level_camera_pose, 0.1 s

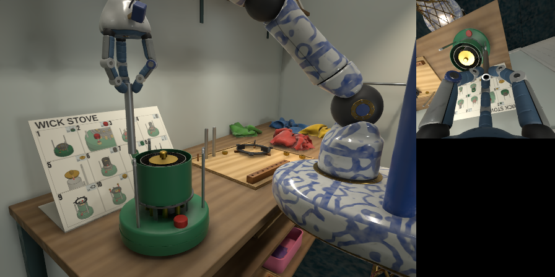R -153 28 506, 0 100 -1, -100 0 -2, 10, tips 0 -13 146, 12 7 146, -11 6 146. Base. Camera 394, 0 25 97, 100 -1 0
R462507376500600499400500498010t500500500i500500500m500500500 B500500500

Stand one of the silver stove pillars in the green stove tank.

R462507376500600499400500498000t500510495i487493493m514492492
